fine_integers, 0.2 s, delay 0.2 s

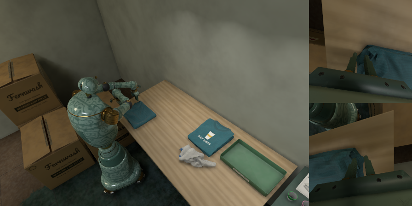R 394 153 47, -3 -5 -100, 26 96 -6, 22. L 583 101 45, -3 -5 -100, -26 -96 5, 22. Base. Camera -388 -1251 1428, 50 55 -67, 64 -76 -14
39359,15304,4731,-4058,-30955,863,2222,58255,10080,4542,30651,-4120,-358,2188,0,0,0

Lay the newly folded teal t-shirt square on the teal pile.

39258,14710,8090,-4073,-31059,181,2222,58162,9477,7844,31120,-4170,-202,2188,-3,21,3
